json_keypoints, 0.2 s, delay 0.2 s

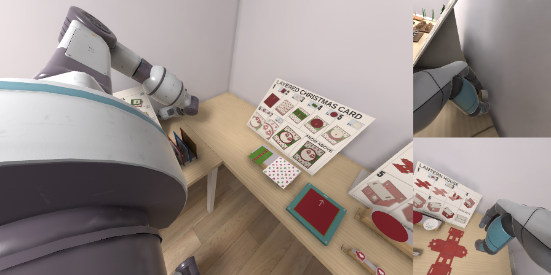R 702 -413 366, 0 0 -100, 100 0 0, 35, tips 22 30 153, 29 86 154, 6 85 155. L 278 855 23, -2 74 -67, 100 3 0, 19, tips 22 -31 153, 23 -86 154, 9 -54 93. Base. Head 63 46. Camera 180 72 569, 32 62 -72, 89 -45 0
{"right": {"points": [702.3, -412.6, 486.4, 674.6, -412.5, 366.4, 729.7, -412.6, 366.4], "thumb": [21.6, 29.9, 153.4], "index": [29.4, 85.5, 154.5], "middle": [6.0, 85.4, 154.6]}, "left": {"points": [280.0, 766.1, 103.9, 297.0, 855.7, 23.5, 258.1, 854.5, 23.3], "thumb": [21.8, -30.7, 153.2], "index": [22.9, -85.7, 154.4], "middle": [8.6, -54.5, 93.1]}, "base": [0.0, 0.0, 0.000], "head": [1.099, 0.798]}

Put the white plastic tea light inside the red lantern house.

{"right": {"points": [702.3, -412.5, 486.5, 674.8, -412.5, 366.5, 729.6, -412.5, 366.4], "thumb": [21.5, 29.3, 153.4], "index": [29.4, 85.4, 154.5], "middle": [6.0, 86.0, 154.6]}, "left": {"points": [279.9, 766.1, 104.1, 288.4, 855.4, 23.6, 266.5, 854.7, 23.5], "thumb": [22.3, -43.8, 150.3], "index": [23.8, -73.5, 151.6], "middle": [8.6, -54.5, 89.1]}}
